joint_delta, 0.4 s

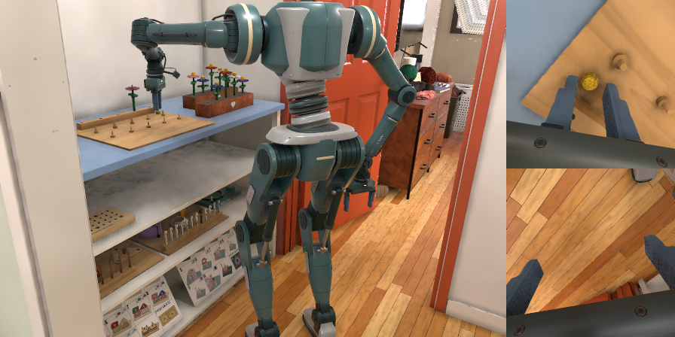R joints 1 48 -82 73 -164 27 -111, 106 -340 502, 0 0 -100, -1 100 0, 110. L joints 90 57 -110 75 -85 71 -99, 513 413 899, 0 0 -100, -89 45 0, 28. Torso joints 433. Base. Camera -1227 674 1283, 87 -35 -36, -36 -93 1

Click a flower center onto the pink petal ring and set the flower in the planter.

L479491499485499482496500 B500500500
